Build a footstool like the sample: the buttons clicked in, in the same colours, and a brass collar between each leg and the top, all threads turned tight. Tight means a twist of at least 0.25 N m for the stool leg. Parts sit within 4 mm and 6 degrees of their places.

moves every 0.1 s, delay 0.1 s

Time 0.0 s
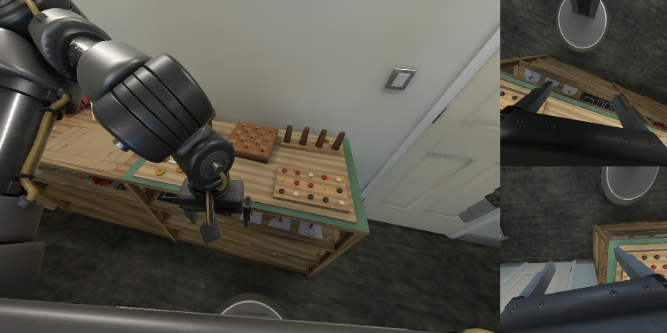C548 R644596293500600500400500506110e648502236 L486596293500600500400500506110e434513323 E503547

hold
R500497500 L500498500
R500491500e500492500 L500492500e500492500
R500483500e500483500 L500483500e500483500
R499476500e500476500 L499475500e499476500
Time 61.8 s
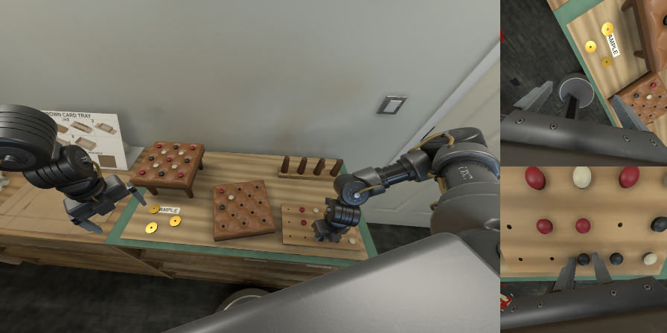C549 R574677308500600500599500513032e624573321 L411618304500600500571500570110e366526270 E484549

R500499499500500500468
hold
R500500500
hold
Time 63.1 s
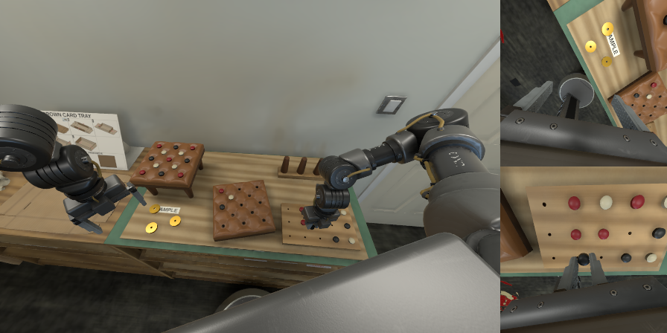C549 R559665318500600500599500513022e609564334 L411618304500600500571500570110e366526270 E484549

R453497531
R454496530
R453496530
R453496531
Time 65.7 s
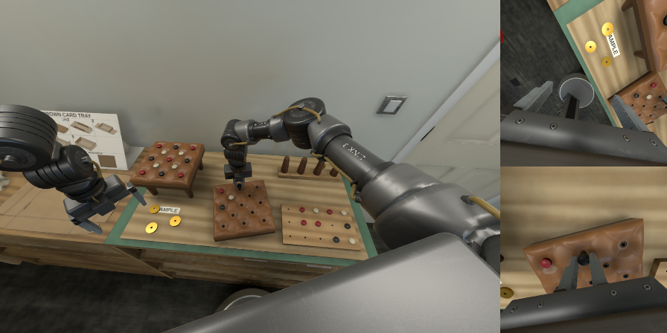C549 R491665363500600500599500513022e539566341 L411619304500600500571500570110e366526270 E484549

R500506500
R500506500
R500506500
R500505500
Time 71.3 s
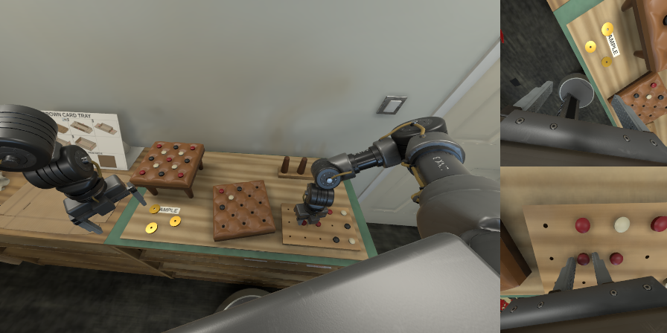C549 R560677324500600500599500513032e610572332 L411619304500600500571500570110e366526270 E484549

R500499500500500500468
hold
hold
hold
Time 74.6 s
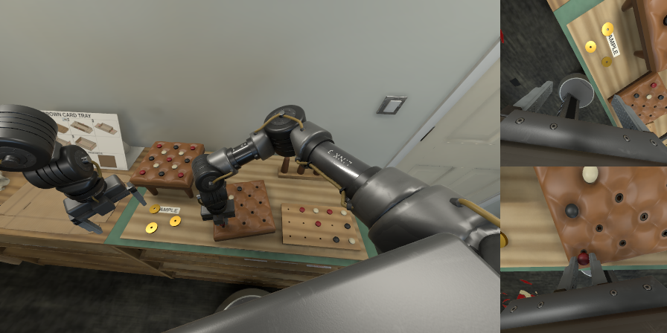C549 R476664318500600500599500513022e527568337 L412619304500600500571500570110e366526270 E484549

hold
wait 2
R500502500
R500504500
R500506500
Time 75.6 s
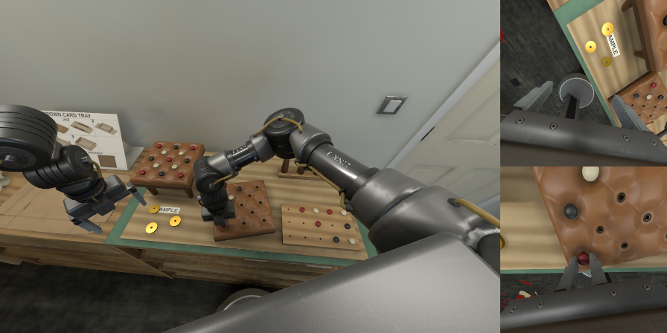C549 R476667318500600500599500513022e527570336 L411619304500600500571500570110e366526270 E484549

R500505500
R500506500
R500506500
R500505500
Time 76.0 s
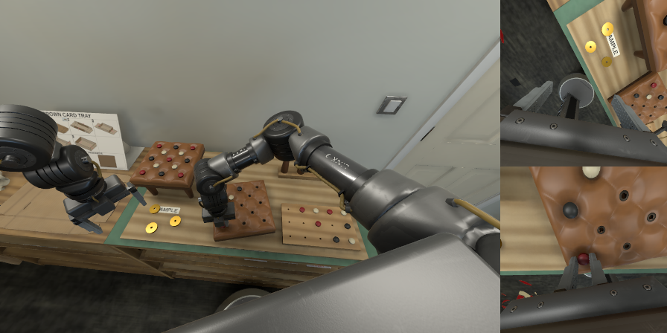C549 R476669318500600500599500513022e526572336 L411619304500600500571500570110e366526270 E484549

R500505500
R500505500
R500506500
R500507500
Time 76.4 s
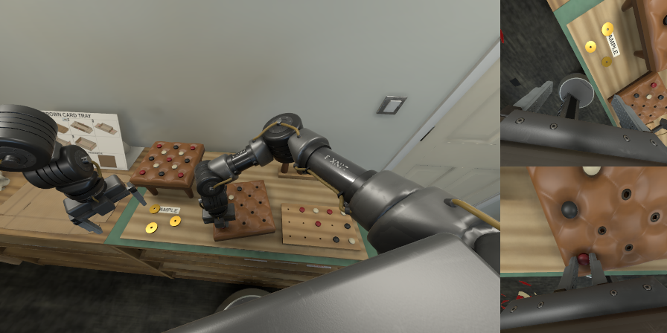C549 R476670318500600500599500513022e526572336 L411618304500600500571500570110e366526270 E484549

R500510500
R500512500
R500500501
R500499501
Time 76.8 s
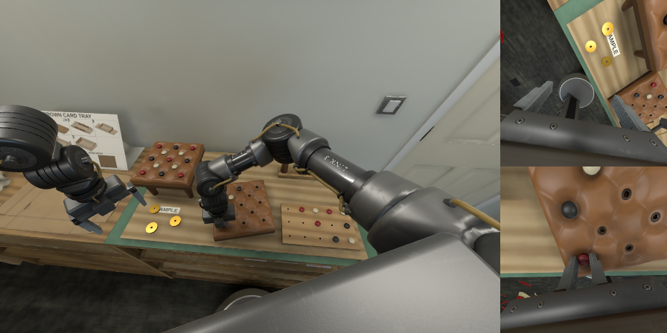C549 R476671319500600501599500512022e526573336 L411619304500600500571500570110e366526271 E484549

hold
hold
hold
hold
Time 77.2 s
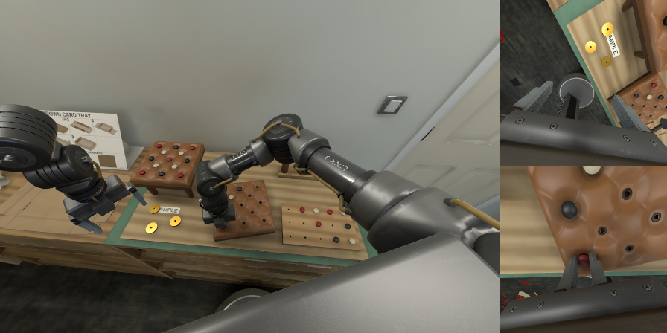C549 R476671319500600500599500512022e526573335 L411618304500600500571500570110e366526270 E484549

R501499500500500500510
hold
hold
hold
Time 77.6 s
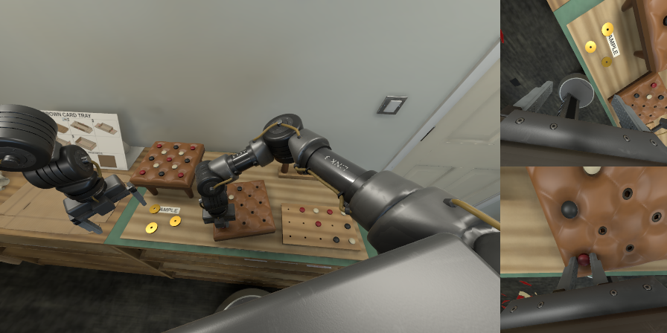C549 R476671318500600500599500512031e527573335 L412619304500600500571500570110e367526270 E484549

R502498500
R507488501
R516478503
R533482506
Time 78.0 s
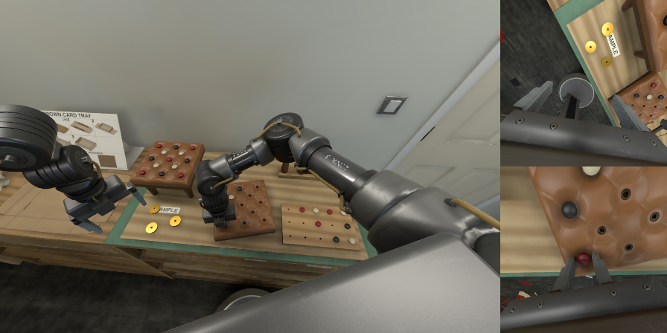C549 R478668319500600500599500512032e529570337 L411619304500600500571500570110e366526270 E484549

R548493509
R558502511
R560503512
R559503512e555495509
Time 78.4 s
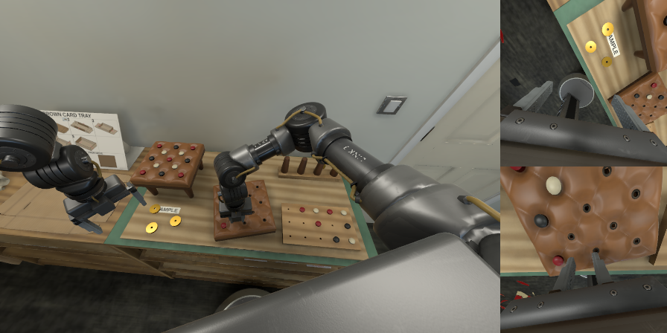C549 R497665322500600500599500512032e549568343 L411619304500600500571500570110e366526270 E484549

R558502511
R558502511
R559502511
R559503511
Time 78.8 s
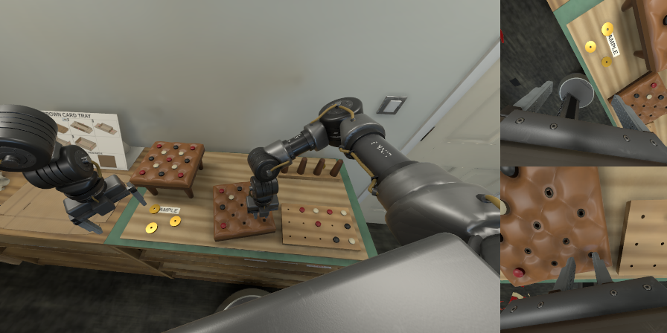C549 R520666327500600500599500512032e573566344 L412619304500600500571500570110e367526270 E484549

R558503511
R560503511e560492487
R559502511
R558502512
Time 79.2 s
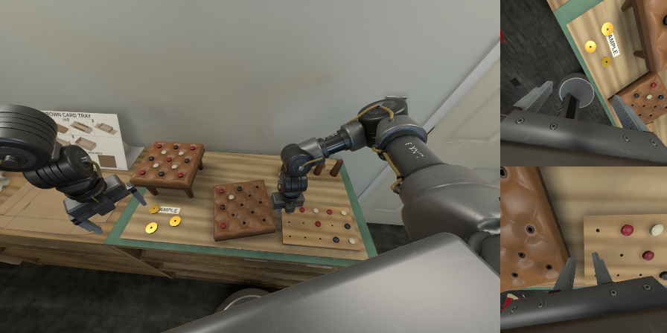C549 R544667331500600500599500512032e597564339 L411618304500600500571500570110e366526270 E484549

R557502512
R554502511
R549502509
R538501507
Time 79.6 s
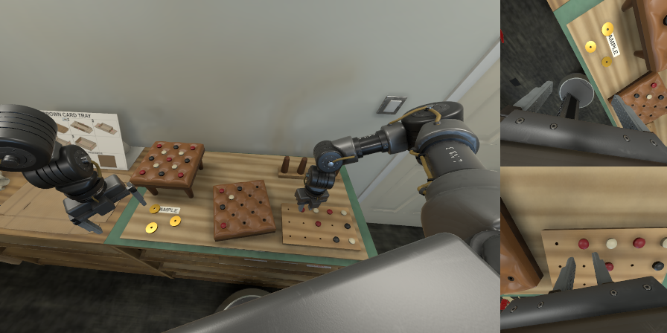C549 R566668336500600500599500512032e617562329 L411618304500600500571500570110e366526270 E484549

R528501506
R515500504
R507500501
hold
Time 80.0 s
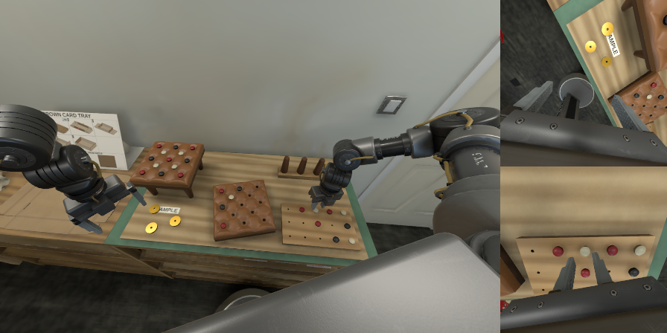C549 R576668338500600500599500512032e623562325 L411618304500600500571500570110e366526270 E484549

R501500500
hold
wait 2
R500507500e497502502
R499514500e496505503
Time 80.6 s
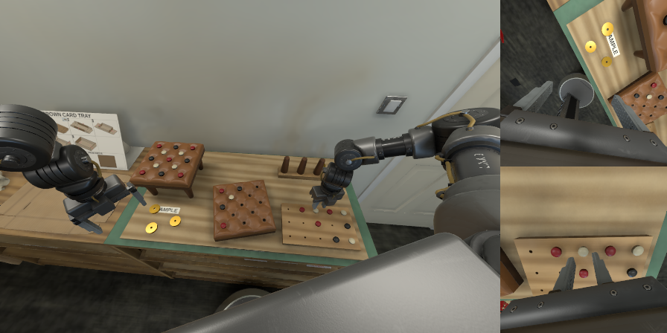C549 R576668338500600500599500512032e623562325 L411618304500600500571500570110e366526270 E484549

R499518500e494510503
R500517500e496509502
R500514500
R500509499
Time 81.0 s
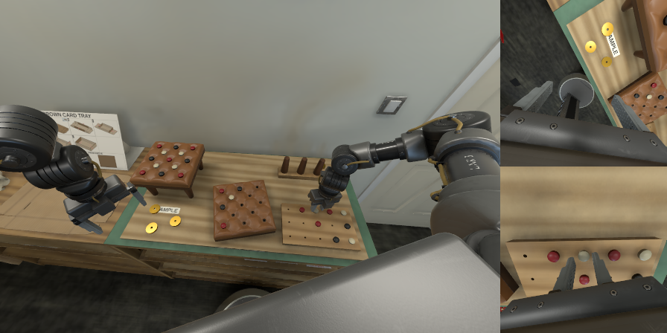C549 R576675338500600500599500512032e621565326 L411619304500600500571500570110e366526270 E484549

R500505499
hold
hold
R500499500500500500468
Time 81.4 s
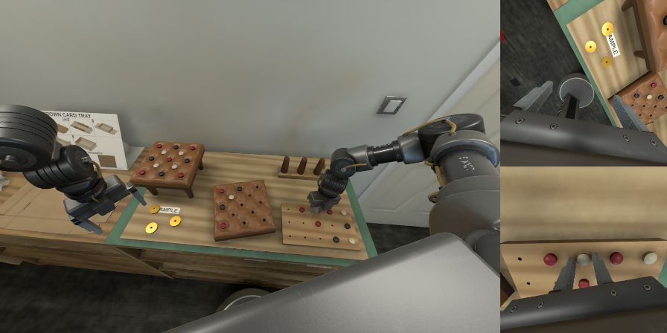C549 R576677338500600500599500512032e621566326 L411619304500600500571500570110e366526270 E484549

hold
hold
hold
hold
hold
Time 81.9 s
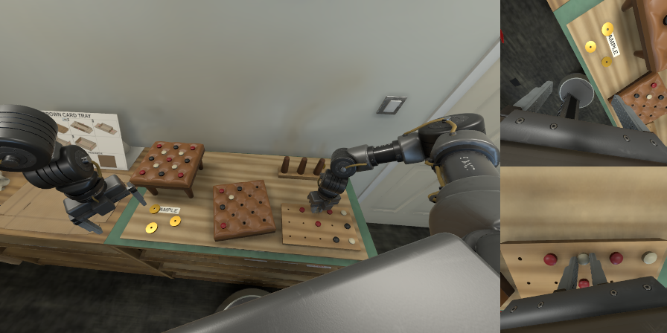C549 R576677338500600500599500512022e621566326 L411619304500600500571500570110e366526270 E484549

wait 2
R498484500
R494469500
R478467499
R461477496
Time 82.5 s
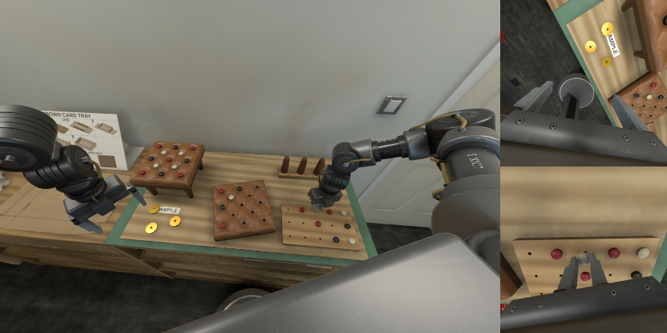C549 R573668338500600500599500512022e620562327 L411618304500600500571500570110e366526270 E484549

R447487495e458496528
R443493496e449499529
R441496495e446501527
R441496495
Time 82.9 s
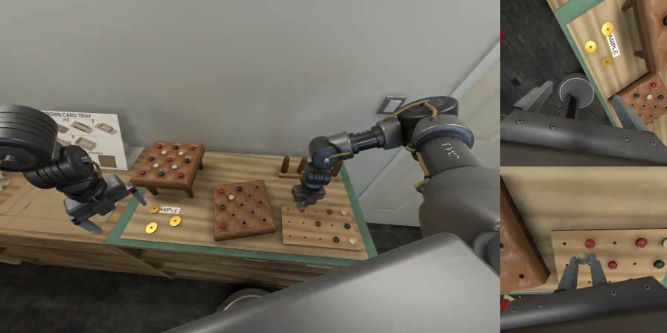C549 R551664336500600500599499512022e602561337 L412619304500600500571500570110e367526270 E484549

R443496494
R443495494
R443495495500500501500
R443496496e444500508
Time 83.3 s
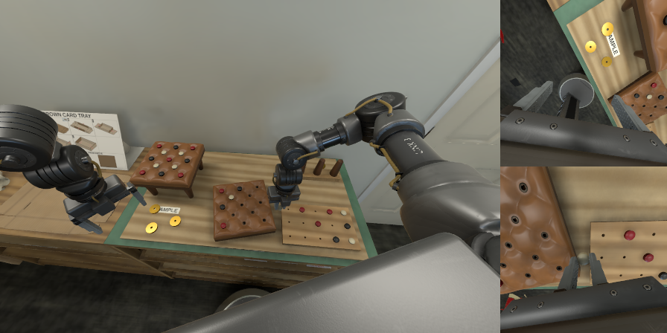C549 R528662334500600500599500512022e579563344 L411618304500600500571500570110e366526270 E484549

R442496495
R442496495
R443495495
R443495495
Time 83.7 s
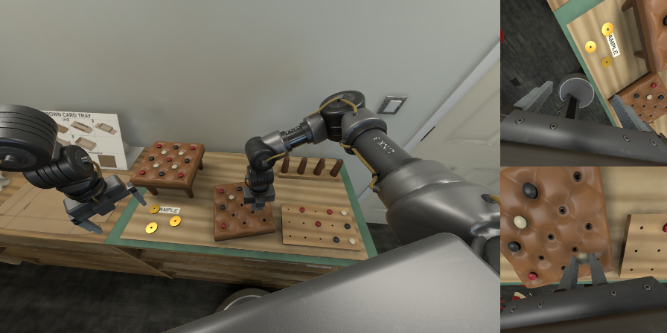C549 R505661332500600500599500512022e557563345 L411619304500600500571500570110e366526270 E484549

R448496495
R454498495
R469506497
R483512499
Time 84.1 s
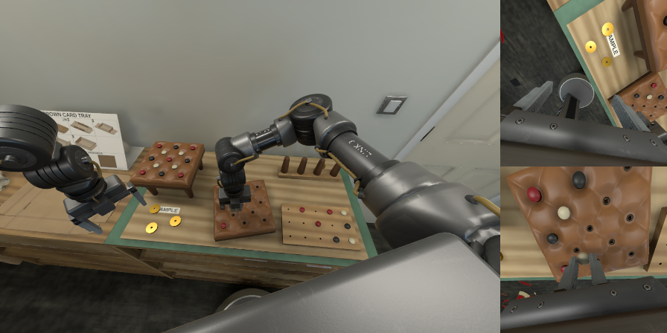C549 R487660330500600500599500512022e540564342 L412619304500600500571500570110e367526270 E484549

R494512500
R499506501
hold
hold
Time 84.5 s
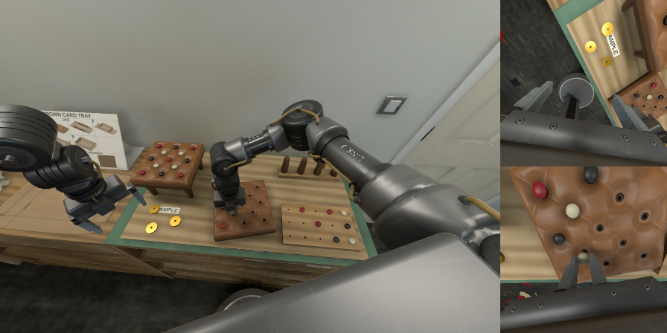C549 R485664330500600500599500512022e538567341 L411619304500600500571500570110e366526270 E484549

R500500499
hold
hold
hold
R500501500
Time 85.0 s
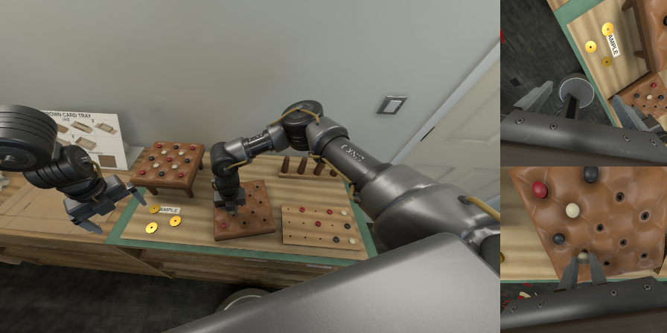C549 R485664330500600500599500512022e538567341 L411619304500600500571500570110e366526270 E484549

R500503500
R500505499
R501506499
R501506500
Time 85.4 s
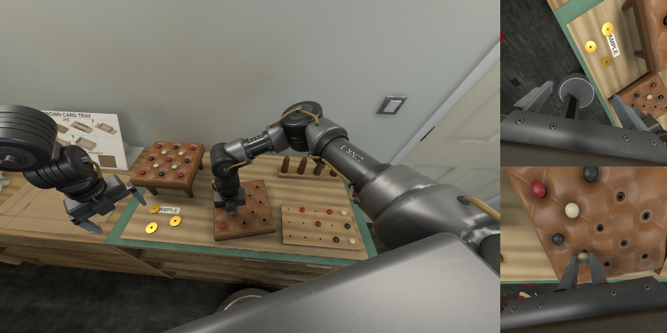C549 R485665330500600500599500512022e538568341 L411619304500600500571500570110e366526270 E484549

R500505500
R500505500e497500499
R500505500
R500505500
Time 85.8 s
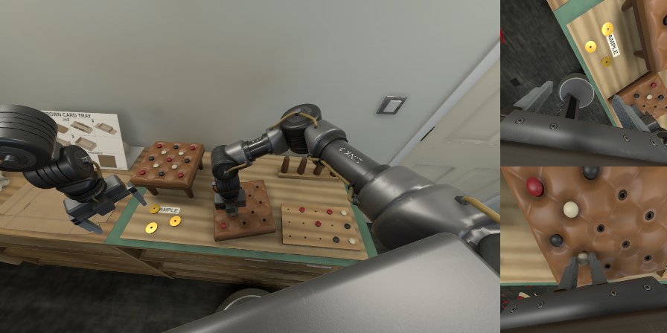C549 R485668330500600500599500512022e537569340 L411619304500600500571500570110e366526270 E484549

R500506500
R500506500
R500506500
R500506500
